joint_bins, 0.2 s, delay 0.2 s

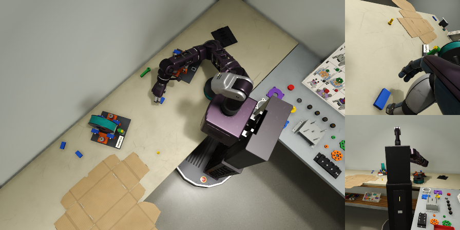R joints 47 41 -61 114 78 -68 -31, 393 -32 73, 0 -1 -100, -1 100 -1, 51, tips 13 8 105, 20 71 105, 6 71 105, -8 34 55, -18 33 50. Torso joints 691. Base. Camera 84 349 1305, 16 -25 -96, -86 -51 -1

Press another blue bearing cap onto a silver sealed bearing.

120 126 126 119 125 137 117 161 128 128 128 128 128 128 128 128 128 128 128 128 128 128 128 128 128 128 128
